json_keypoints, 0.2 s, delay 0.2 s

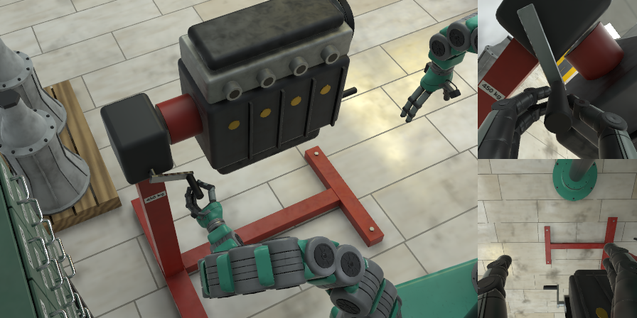R 513 -148 1154, 0 0 -100, -18 98 0, 126, tips 0 -75 146, 12 74 147, -12 74 147. L 643 531 878, 99 13 0, 10 -75 66, 16, tips 0 19 145, 12 -16 146, -12 -12 145. Camera -339 680 2337, 57 -17 -80, -31 -95 -2
{"right": {"points": [512.6, -147.5, 1273.7, 525.7, -219.4, 1153.7, 499.6, -75.6, 1153.7], "thumb": [0.0, -74.9, 145.6], "index": [11.5, 73.6, 146.7], "middle": [-11.5, 73.6, 146.7]}, "left": {"points": [523.7, 515.4, 877.7, 644.5, 517.4, 889.6, 641.0, 544.4, 865.8], "thumb": [0.0, 19.1, 145.4], "index": [11.5, -16.0, 145.6], "middle": [-11.5, -12.4, 144.5]}}

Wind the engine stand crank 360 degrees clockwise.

{"right": {"points": [512.6, -147.7, 1273.8, 525.7, -219.5, 1153.8, 499.5, -75.8, 1153.8]}, "left": {"points": [514.6, 570.6, 824.1, 634.9, 576.3, 825.3, 632.0, 597.4, 822.0], "thumb": [0.0, 3.7, 139.3], "index": [11.5, -8.2, 142.7], "middle": [-11.5, -8.6, 143.5]}}
